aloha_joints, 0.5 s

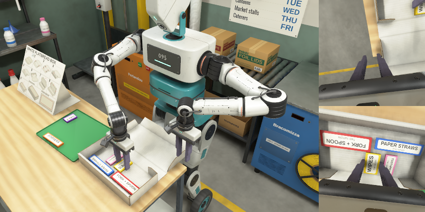R joints 90 -7 -115 61 -77 69 66, 488 61 838, 0 -1 -100, -1 -100 1, 48. L joints 101 71 -108 132 87 -81 -121, 332 281 922, 0 0 -100, -2 -100 0, 35. Torso joints 386. Base. Camera 988 764 1784, -59 -55 -59, -68 74 -2
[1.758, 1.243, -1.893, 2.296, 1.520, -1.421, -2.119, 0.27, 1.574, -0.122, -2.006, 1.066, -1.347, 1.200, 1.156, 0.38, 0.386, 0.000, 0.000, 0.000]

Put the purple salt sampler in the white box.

[1.758, 1.244, -1.893, 2.298, 1.520, -1.422, -2.118, 0.27, 1.614, -0.107, -1.987, 1.102, -1.333, 1.224, 1.169, 0.49, 0.386, 0.000, 0.000, 0.000]
